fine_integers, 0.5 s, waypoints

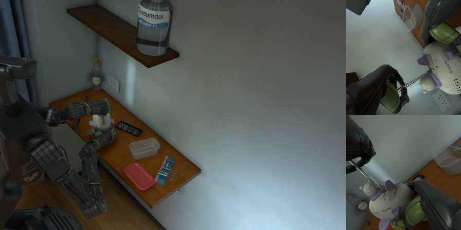R 463 19 81, 44 88 -19, 89 -45 -1, 73, tips 15 3 125, 20 93 125, 3 90 125, -12 85 121, -28 104 102. L 481 34 236, 73 65 -20, -64 76 11, 0, tips 18 -37 107, 19 -54 107, 7 -46 62, -10 -44 55, -22 -42 50. Base. Camera -292 -1062 1271, 61 49 -62, 71 -70 14
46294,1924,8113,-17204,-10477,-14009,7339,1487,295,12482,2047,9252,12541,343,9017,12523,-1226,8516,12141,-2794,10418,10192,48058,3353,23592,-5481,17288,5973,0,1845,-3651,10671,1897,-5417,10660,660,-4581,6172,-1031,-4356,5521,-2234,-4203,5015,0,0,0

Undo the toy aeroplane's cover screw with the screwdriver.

46298,1902,8105,-17202,-10528,-14033,5844,1723,5700,11184,1982,5562,12127,468,7078,12203,-1230,8496,12140,-2808,10479,10131,48137,2811,23585,-1931,17582,2522,47,2028,-4884,10154,2278,-3853,9292,660,-4531,6229,-1042,-4368,5516,-2247,-4269,4940,3,5,0
